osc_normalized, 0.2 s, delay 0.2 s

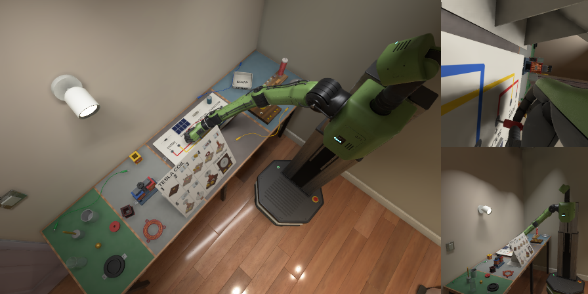R 419 -659 50, 38 -76 -53, 90 45 0, 0, tips 18 35 105, 19 56 107, 7 45 62, -10 43 56. Base. Camera 734 -55 1238, -31 -30 -90, -72 70 1

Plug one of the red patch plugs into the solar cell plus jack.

[-0.007, -0.001, -0.016, 0.000, 0.000, 0.000, 1.00, 0.000, 0.000, 0.000, 0.000, 0.000, 0.000, 0.000, 0.000, 0.000, 0.000, 0.000, 0.000, 0.000, 0.000, 0.000]
